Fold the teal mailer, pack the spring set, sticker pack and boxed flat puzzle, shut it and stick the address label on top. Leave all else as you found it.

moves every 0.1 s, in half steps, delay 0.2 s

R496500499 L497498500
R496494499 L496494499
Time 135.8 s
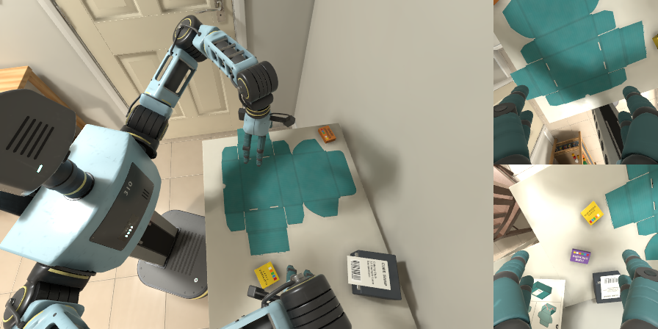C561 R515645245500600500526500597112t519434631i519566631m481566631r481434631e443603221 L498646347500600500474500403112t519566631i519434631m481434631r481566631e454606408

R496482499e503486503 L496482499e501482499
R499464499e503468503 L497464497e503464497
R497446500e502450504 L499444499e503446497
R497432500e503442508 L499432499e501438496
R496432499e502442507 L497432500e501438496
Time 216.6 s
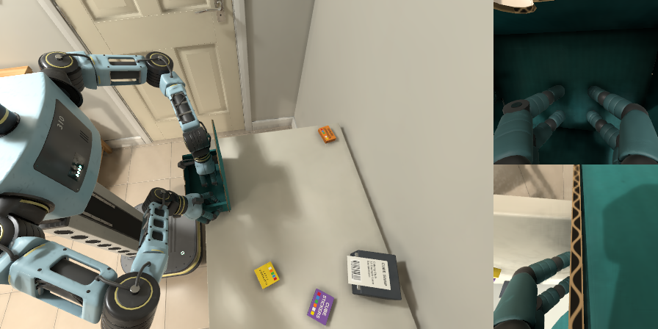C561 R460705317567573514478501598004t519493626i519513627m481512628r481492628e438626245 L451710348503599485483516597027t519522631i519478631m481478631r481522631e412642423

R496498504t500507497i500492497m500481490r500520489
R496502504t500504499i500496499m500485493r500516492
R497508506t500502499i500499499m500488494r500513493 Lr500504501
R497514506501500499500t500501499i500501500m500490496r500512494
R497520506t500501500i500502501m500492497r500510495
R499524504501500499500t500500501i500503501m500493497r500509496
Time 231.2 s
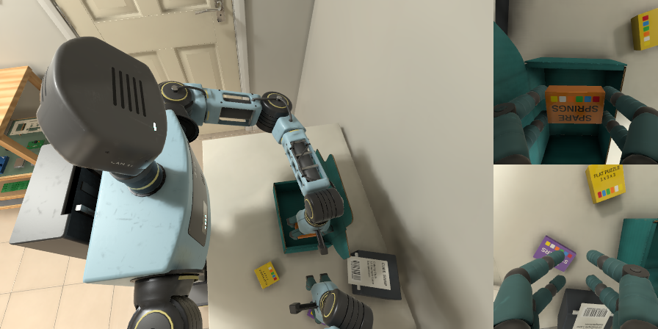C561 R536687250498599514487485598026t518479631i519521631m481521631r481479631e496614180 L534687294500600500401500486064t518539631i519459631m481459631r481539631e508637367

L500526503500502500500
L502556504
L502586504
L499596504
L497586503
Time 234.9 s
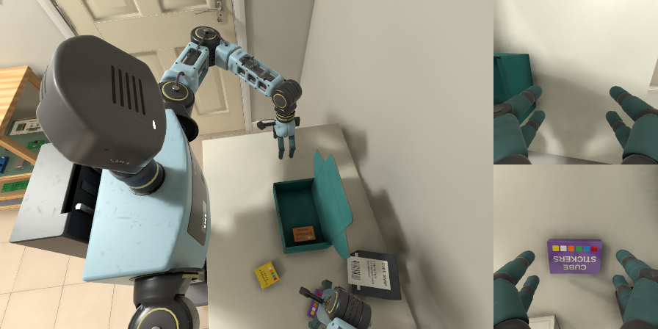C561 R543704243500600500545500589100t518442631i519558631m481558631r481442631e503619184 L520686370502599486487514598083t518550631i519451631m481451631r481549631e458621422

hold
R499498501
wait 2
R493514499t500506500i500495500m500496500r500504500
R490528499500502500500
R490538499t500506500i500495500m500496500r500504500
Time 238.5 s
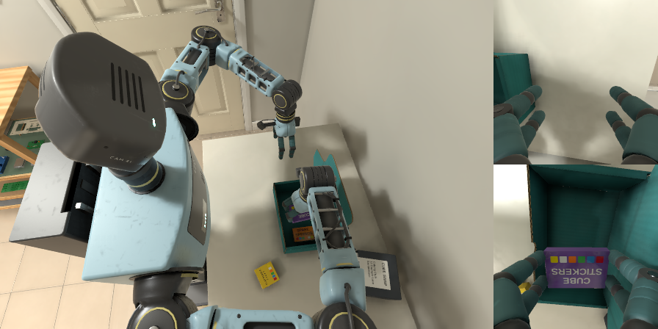C561 R531687312499600498598501521074t518456631i519546631m481546631r481456631e528618237 L521687370502599486487514598083t518550631i519451631m481451631r481549631e458621422

hold
hold
hold
hold
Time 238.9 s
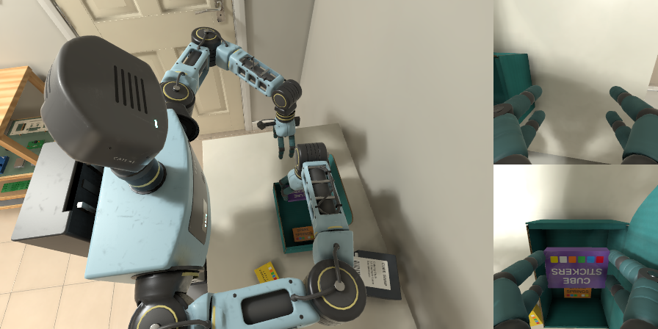C561 R530687326500600499599501513074t518456631i519546631m481546631r481456631e527619250 L520687371502599486487514598083t518550631i519451631m481451631r481549631e458622422

hold
hold
R500500497
hold
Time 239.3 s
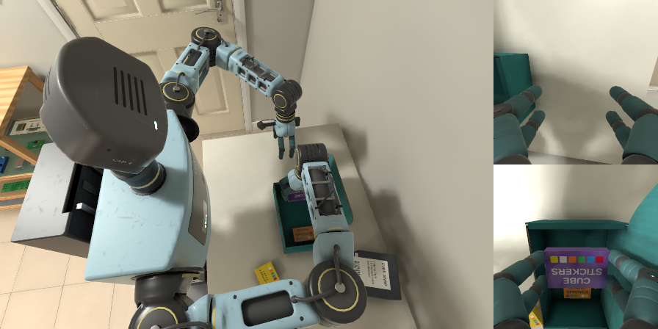C561 R530687325500600500599500513074t518456631i519546631m481546631r481456631e527619250 L521686370502599486487514598083t518550631i519451631m481451631r481549631e458622422

hold
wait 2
R500526497
R503556497500502500500
R501586496
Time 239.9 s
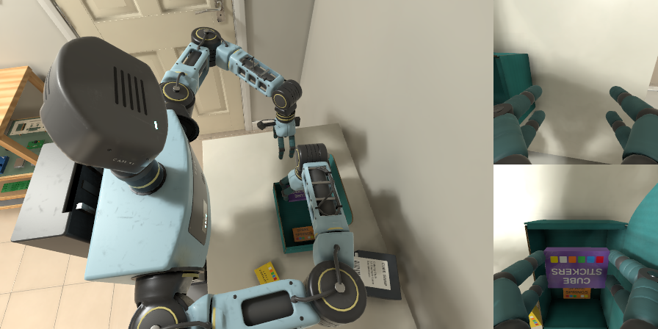C561 R530687326500600500599500513074t518456631i519546631m481546631r481456631e527619250 L521686370502599486487514598083t518550631i519451631m481451631r481549631e458622422

R500596497
R497586497
R499568499
R499550499e492520512
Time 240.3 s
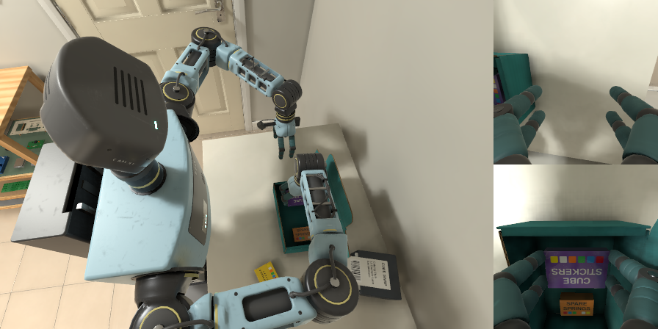C561 R531700325499600500599501512074t518456631i519546631m481546631r481456631e526625251 L521686370502599486487514598083t518550631i519451631m481451631r481549631e458622422

R499538499
R497524497
R497512497
hold
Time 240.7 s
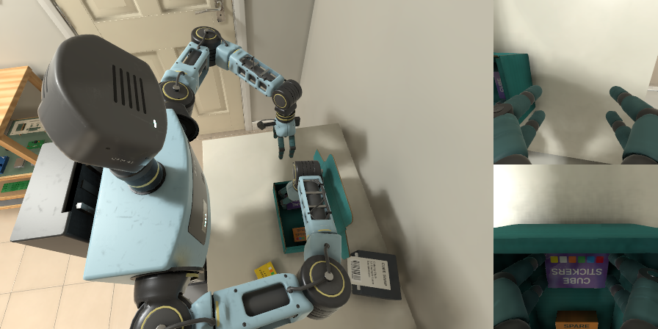C561 R531709325500600500599500512074t518456631i519546631m481546631r481456631e525630253 L520686370502599486487514598083t518550631i519451631m481451631r481549631e458622422

hold
Rt500507500i500489500m500489500r500510500
R499490499t500502500i500496500m500496500r500503500
R499446499t500499500i500501500m500501500r500499500
R498394496t500497500i500503500m500503500r500497500
R498358487500498500500t500495500i500505500m500505500r500495500
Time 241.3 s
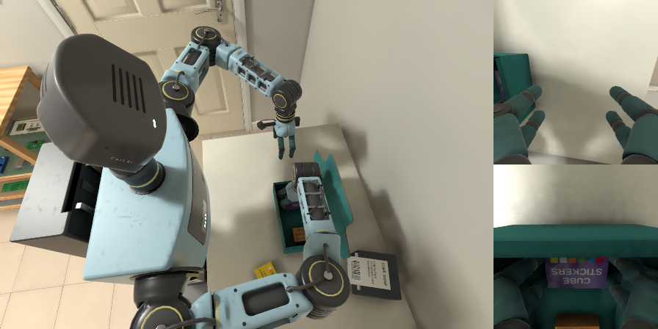C561 R531710325500600500599500512075t518456631i519547631m481547631r481455631e525630253 L520687370502599486487514598083t518550631i519451631m481451631r481549631e458621422

R496358469500494500500t500490500i500509500m500509500r500491500e517426458
R496398425500488500500t500492500i500505500m500506500r500493500
R495444383500482500500t500496500i500502500m500502500
R492482347499478501500
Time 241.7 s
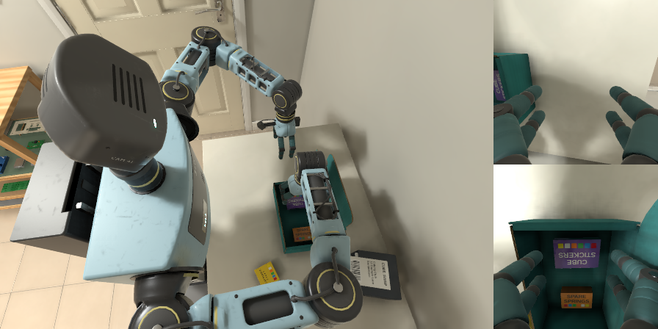C561 R531691324500600501599500513087t518450631i519552631m481552631r481450631e527621248 L520687370502599486487514598083t518550631i519451631m481451631r481549631e458621422

R492498333499476501500
R490502329497474500500e468484344
R492502330497474500500
R490502332496474502500
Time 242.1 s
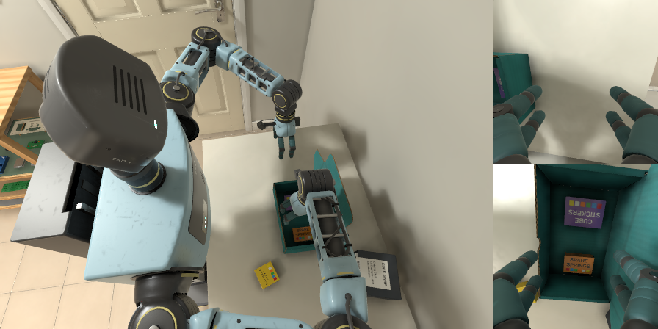C561 R530684307501600501598499522093t518445631i519554631m481554631r481446631e527617227 L521686370502599486487514598083t518550631i519451631m481451631r481549631e458622422

R490506335497474503500
R491524346497476503500
R491544366499480501500
R493574408497486500500
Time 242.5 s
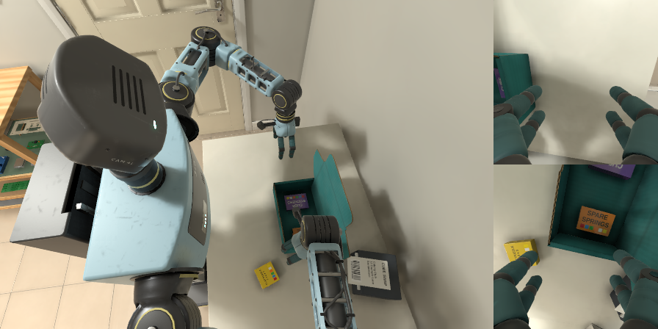C561 R530685276501600501593499538093t518445631i519554631m481554631r481446631e518615202 L520686370502599486487514598083t518550631i519451631m481451631r481549631e458622422

R496592449e478530479
R498576482e500522500
R500544494e504512504
R499514499500500500500e501504501
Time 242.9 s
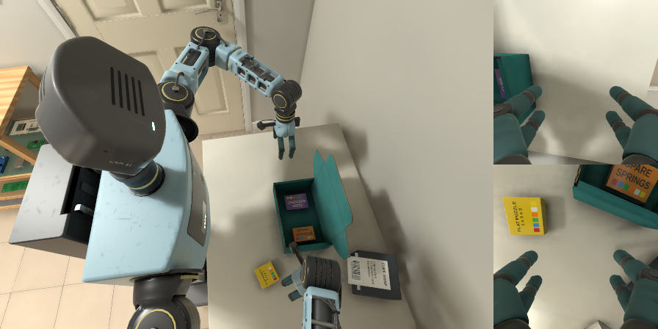C561 R529695259500600501589500546093t518445631i519554631m481554631r481446631e508618189 L520686370502599486487514598083t518550631i519451631m481451631r481549631e458622422

Re503496503
hold
hold
hold
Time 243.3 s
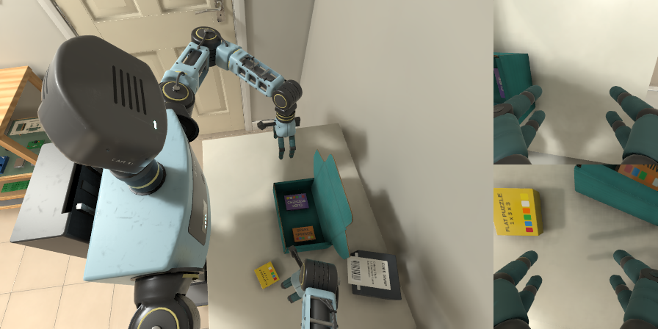C561 R529700258500600500589500546093t518445631i519554631m481554631r481446631e508620189 L521686370502599486487514598083t518550631i519451631m481451631r481549631e458622422

hold
B496501500
B484505501
B468511502
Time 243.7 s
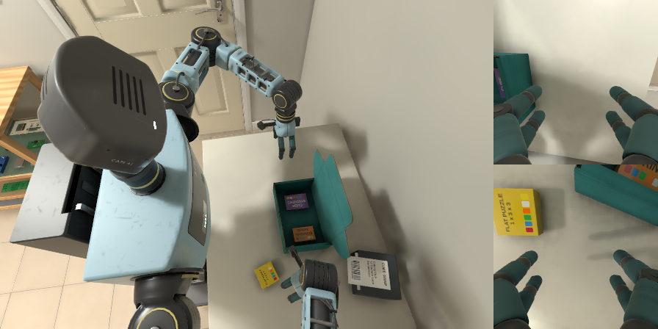C561 R529700258500600500589500546093t518445631i519554631m481554631r481446631e508619189 L521686370502599486487514598083t518550631i519451631m481451631r481549631e458622422

R489496500 B456515503
B451517504
B455515504
B467511502
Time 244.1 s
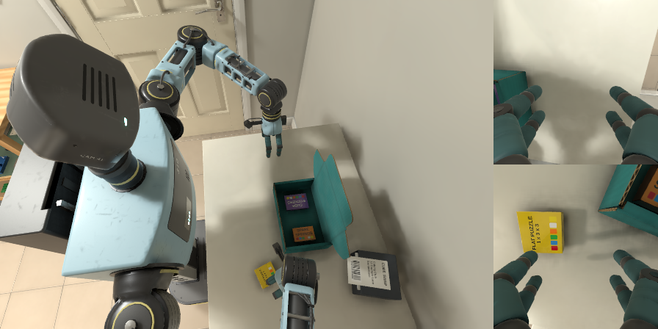C561 R518701261500600500588500547093t518445631i519554631m481554631r481446631e497619192 L510687372501599487487514598083t518550631i519451631m481451631r481549631e445621424

B485505501
hold
hold
hold
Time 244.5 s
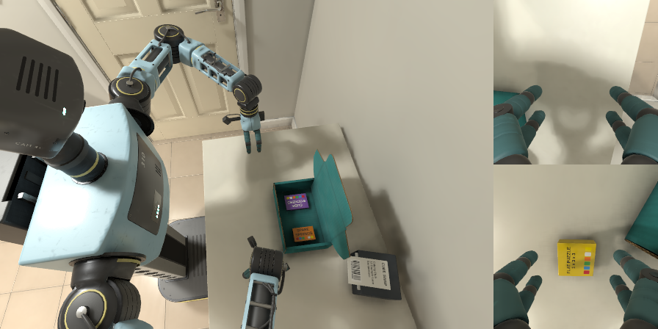C561 R502700265501600500588499548093t518445631i519554631m481554631r481446631e484619195 L492686377502599486486514598083t518550631i519451631m481451631r481549631e431622427

hold
hold
hold
hold
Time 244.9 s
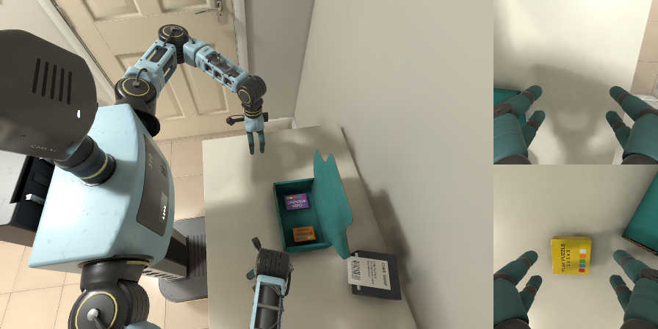C561 R504700265500600500588500548093t518445631i519554631m481554631r481446631e484619195 L495686376502599486486514598083t518550631i519451631m481451631r481549631e431622427

hold
R494512497500504500500t500506500i500494500m500495500r500504500
R489524495500506500500
R489538495t500506500i500494500r500504500
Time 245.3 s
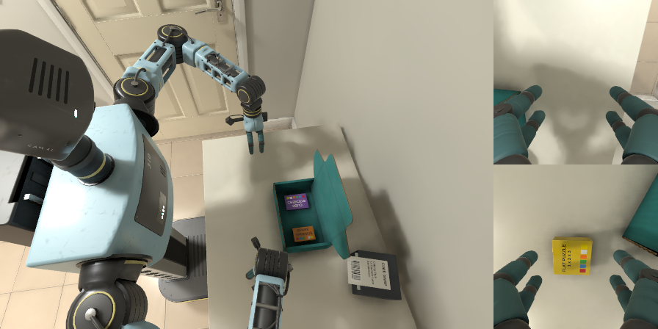C561 R504701265500600500588500547092t518446631i519554631m481554631r481446631e484619195 L495687376502599486486514598083t518550631i519451631m481451631r481549631e431622427

R494546497t500506500i500494500m500495500r500504500
R499546499t500506500i500494500m500495500r500504500
R499538499t500506500i500494500m500495500r500504500
R497524500t500506500i500494500m500495500r500504500
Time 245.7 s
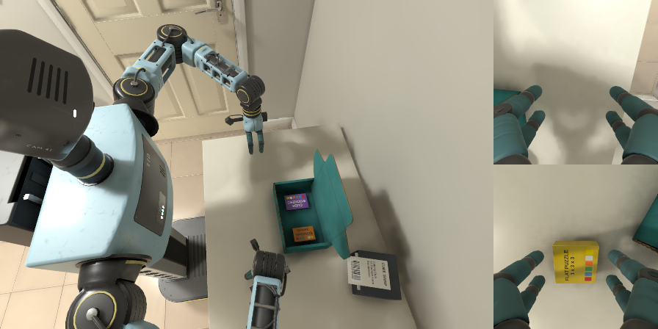C561 R503707264500600500589500545076t518454631i519547631m481548631r481451631e484621196 L494686376502599486486514598083t518550631i519451631m481451631r481549631e431622427

Rt500506500i500494500m500495500r500505500
Rt500506500i500495500m500495500r500505500
R499500499t500505500i500495500m500495500r500505500
Rt500505500i500495500m500495500r500505500
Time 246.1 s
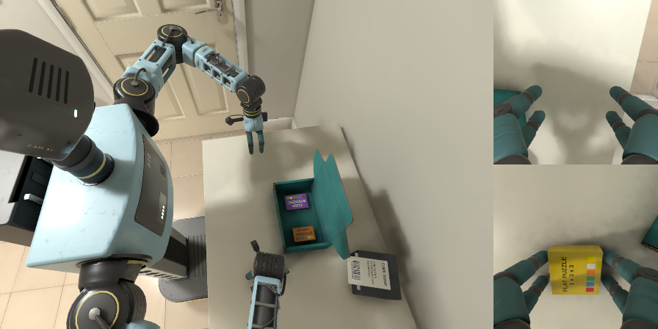C561 R503711264500600500589500545062t518462631i519540631m481542631r481456631e485623197 L494686376502599486486514598083t518550631i519451631m481451631r481549631e431622427

Rt500500501i500499500m500495500r500505500
Rm500495500r500505500
R499494499m500495500r500505500
R499468499m500501500r500505500
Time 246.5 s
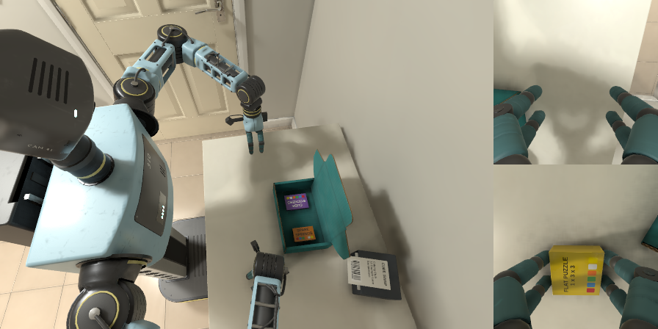C561 R503711264500600500589500545058t518464631i519538631m481537631r481461631e485623197 L494686376502599486486514598083t518550631i519451631m481451631r481549631e431622427

R499434501t500502499i500497500m500497500r500503500
R503394506500502500500t500506499i500491500m500491499r500508499e493460488
R510374518500506500500t500509498i500486498m500485498r500513498e501452496
R531390551500512500500i500486498m500485498r500514498e534456534
